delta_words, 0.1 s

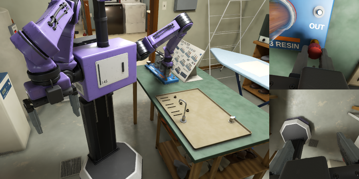R -213 320 379, 0 100 0, -75 0 -66, 94. L 255 651 1318, 0 100 0, 31 0 -95, 27. Base. Camera 736, 0 51 86, 100 1 0

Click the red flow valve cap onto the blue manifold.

R right 0 L down 2 tipaway 0 close 27 B500500500
